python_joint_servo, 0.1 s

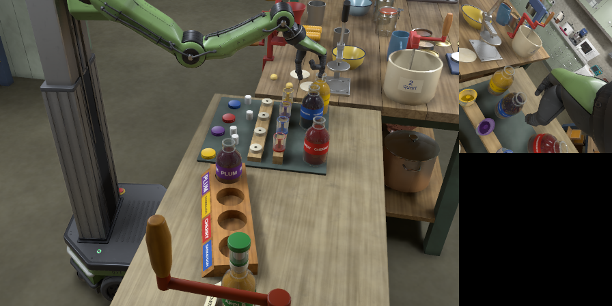R joints 46 -5 70 -80 -16, 703 -108 214, 3 -11 -99, 96 28 -1, 32, tips 15 15 124, 15 79 126, 6 44 74, -10 40 66. Torso joints 779. Base. Camera 526 -1524 941, -5 81 -59, 100 5 -1
arm.servo_j([0.809, -0.084, 1.224, -1.389, -0.281])
arm.gripper.move(0.032)
arm.move_thumb(0.015, 0.015, 0.124)
arm.move_index(0.015, 0.079, 0.126)
arm.move_middle(0.006, 0.044, 0.074)
arm.move_ring(-0.010, 0.040, 0.066)
torso.move(0.779)
base.move(0.000, 0.000, 0.000)

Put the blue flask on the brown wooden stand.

arm.servo_j([0.851, -0.111, 1.086, -1.286, -0.294])
